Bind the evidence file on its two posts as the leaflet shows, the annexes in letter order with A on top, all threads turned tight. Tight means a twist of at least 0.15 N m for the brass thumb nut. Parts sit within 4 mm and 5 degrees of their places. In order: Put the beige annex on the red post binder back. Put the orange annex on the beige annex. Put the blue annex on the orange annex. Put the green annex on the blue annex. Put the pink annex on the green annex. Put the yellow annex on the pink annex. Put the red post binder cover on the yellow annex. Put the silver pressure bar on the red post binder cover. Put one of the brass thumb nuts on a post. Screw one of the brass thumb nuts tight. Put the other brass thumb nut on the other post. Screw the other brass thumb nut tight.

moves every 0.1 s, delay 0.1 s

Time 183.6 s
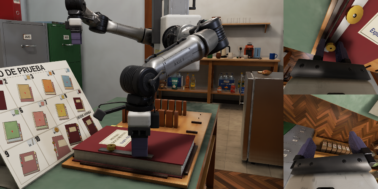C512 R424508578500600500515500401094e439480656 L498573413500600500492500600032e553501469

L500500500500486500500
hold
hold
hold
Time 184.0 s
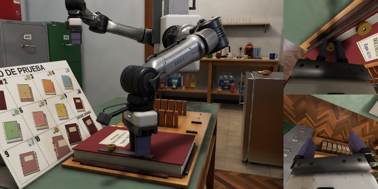C512 R424508578500600500515500401094e439480656 L498573413500600500461500592022e553501469

hold
L500500500500525500500
L500500500500550500500
L500500500500561500500
L500500500500561500500
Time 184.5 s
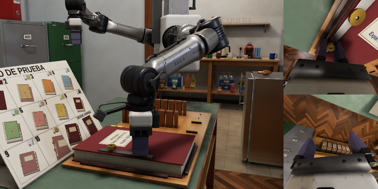C512 R424508578500600500515500401094e439480656 L498573413500600500506500600022e553501469

L500500500499561500500
L500500500499561500500
L500500500500561499500
L500500500500561499500
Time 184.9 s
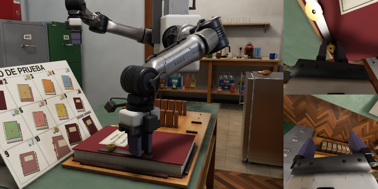C512 R424508578500600500515500401094e439480656 L498573413500600500581500558022e553501469

L500500500500562500500
L500500500500562500500
L500500500500561500500
L500500500500561500500
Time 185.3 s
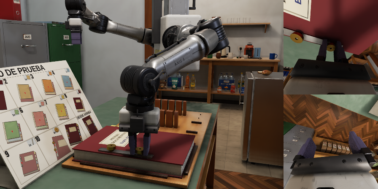C512 R424508578500600500515500401094e439480656 L498573413500600500596500472022e553501469

L500500500500561500500
L500500500500561500500
L500500500500561500500
L500500500499561500500
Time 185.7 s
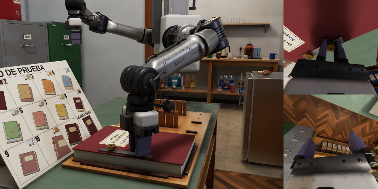C512 R424508578500600500515500401094e439480656 L498573413500600500539500408022e553501469

L500500500499562500500
L500500500499562499500
L500500500499561499500
L500500500500561500500
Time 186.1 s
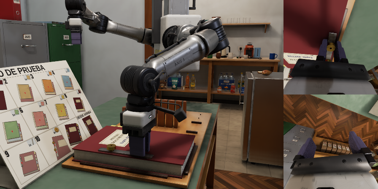C512 R424508578500600500515500401094e439480656 L498573413500600500452500412022e553501469

L500500500500561500500
L500500500500562500510
L500500500500561500500
L500500500500553499500
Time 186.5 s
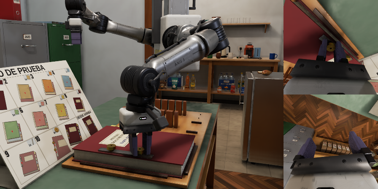C512 R424508578500600500515500401094e439480656 L498574413500600500401500483022e553501469

L500500500500511500500
L500500499500466500500
L500500499500444500500
L500500500500439500500
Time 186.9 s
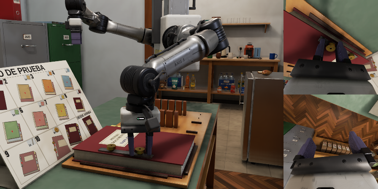C512 R424508578500600500515500401094e439480656 L498574413500600500402500480032e553501469

L500500500500439500500
L500500500500438500500
L500500500500439500500
L500500500500439500500
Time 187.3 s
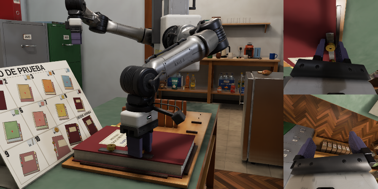C512 R424508578500600500515500401094e439480656 L498574413500600500454500411032e553502469

L500500500500439500500
L500500500500438500500
L500500500500438500500
L500500500500439500500
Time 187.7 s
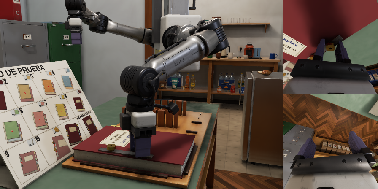C512 R424508578500600500515500401094e439480656 L498574413500600500541500409032e553502469

L500500500500439500500
L500500500500439500500
L500500500500439500500
L500500500500439500500
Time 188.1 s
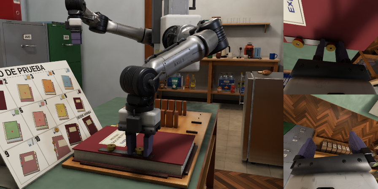C512 R424508578500600500515500401094e439480656 L498574413500600500597500475032e553502469

L500500500500439501500
L500500500499439501500
L500500500500439500500
L500500500500439500500
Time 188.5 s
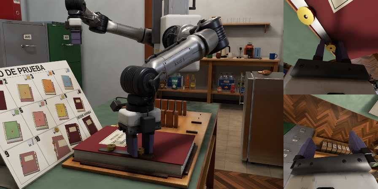C512 R424508578500600500515500401094e439480656 L498574413500600499580501560032e553501469

L500500500500439500500
L500500500500439500468
L500500500500438500500
L500500500500443501500
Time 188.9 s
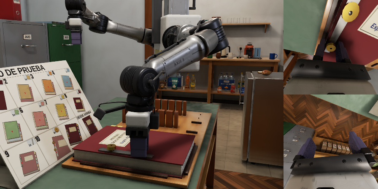C512 R424508578500600500515500401094e439480656 L498574413500600500504500600032e553501469

L500500500500464501500
L500500500500486500500
hold
hold
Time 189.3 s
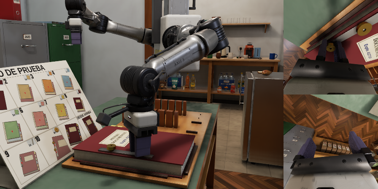C512 R424508578500600500515500401094e439480656 L498574413500600500461500592024e553501469

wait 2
L500500500500525500500
L500500500500550500500
L500500500500561500500
L500500500500561500500
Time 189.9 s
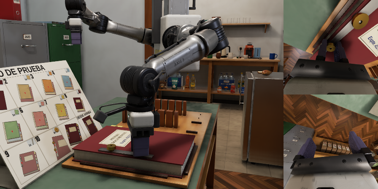C512 R424508578500600500515500401094e439480656 L498574413500600500495500600024e553501469

L500500500500561500500
L500500499500561500500
L500500499500561500500
L500500499499562500500
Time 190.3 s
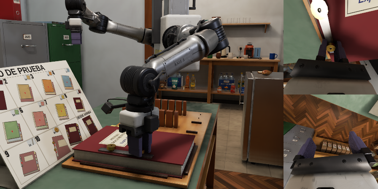C512 R424508578500600500515500401094e439480656 L498574413500600500574500567024e553501469

L500500499499561500500
L500500500500561499500
L500500500500561499500
L500500500500561499500
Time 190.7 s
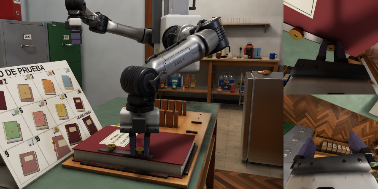C512 R424508578500600500515500401094e439480656 L498574413500600500599500484022e553501469

L500500500500561500500
L500500500500562500500
L500500500500561500500
L500500500500561500500
